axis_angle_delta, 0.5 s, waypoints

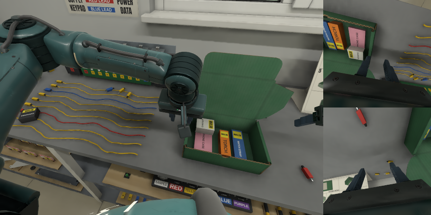R 493 -335 120, 52 1 -86, -3 100 0, 70. L 427 44 112, 35 0 -94, 0 100 0, 38. Base. Head 15 43. Camera 110 21 448, 71 19 -68, 26 -97 0

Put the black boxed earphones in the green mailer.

right position: 0.0 0.0 0.0; rotation: -0.72 0.43 -0.54 0.1
left position: -1.6 19.3 0.0; rotation: -0.01 1.00 -0.06 10.9
base: 0.0 0.0 0.0
